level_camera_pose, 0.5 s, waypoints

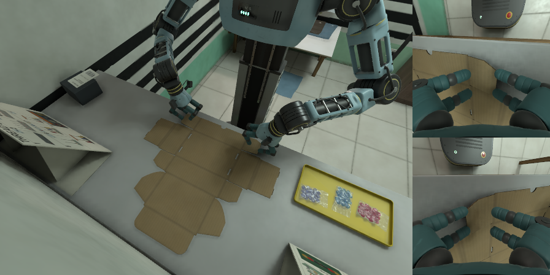R -72 635 540, 32 93 -18, 82 -37 -44, 32, tips 19 -27 111, 19 22 108, -19 22 108, -19 -26 110. L 175 635 408, -33 93 17, 82 37 -43, 33, tips 19 27 111, 19 -22 109, -19 -22 109, -19 27 111. Base. Camera 653, -1 82 57, 100 1 0
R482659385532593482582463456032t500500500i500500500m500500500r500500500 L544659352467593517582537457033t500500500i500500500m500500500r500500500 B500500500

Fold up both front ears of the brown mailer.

R492649380533593482582462457023t500506497i500496499m500496499r500507497 L534649357467593518582538457023t500495497i500505498m500505498r500493496
